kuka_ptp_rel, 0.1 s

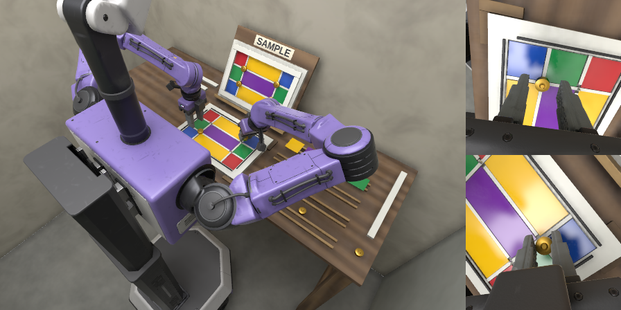R joints 122 37 53 122 -62 -44 21, 424 -34 56, 10 43 -90, 89 -45 -11, 23. L joints 124 51 58 136 -53 -86 14, 347 149 72, 1 0 -100, 100 3 1, 38. Torso joints 697. Base. Camera -131 -449 819, 47 40 -79, 65 -76 0

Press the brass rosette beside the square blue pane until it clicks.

R: PTP_REL {A1 0.15, A2 0.08, A3 -0.02, A4 0.21, A5 -0.11, A6 0.03, A7 0.16}
R: GRIP(0.1)
L: PTP_REL {A1 -0.63, A2 1.44, A3 -0.01, A4 -2.86, A5 0.26, A6 -1.35, A7 -3.31}
